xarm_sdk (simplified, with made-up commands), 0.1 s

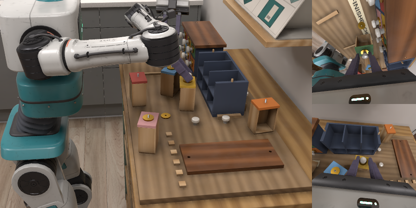R 483 -39 143, 64 -8 -77, -13 -99 0, 35. L 472 246 142, -14 -52 -84, 97 -26 0, 35. Base. Camera 209 -1181 724, 13 85 -51, 99 -14 2
right.set_servo_cartesian([482.9, -38.5, 142.6, -179.7, -39.9, -7.7])
right.set_gripper_position(231)
left.set_servo_cartesian([472.1, 246.5, 142.1, -179.8, 32.7, 75.1])
left.set_gripper_position(232)
base.move(0.0, 0.0, 0.0)

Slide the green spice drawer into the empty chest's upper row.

right.set_servo_cartesian([483.5, -38.4, 143.1, -179.2, -50.0, -8.1])
left.set_servo_cartesian([472.8, 246.8, 142.0, -179.8, 48.2, 74.6])
base.move(0.0, -0.1, 0.0)
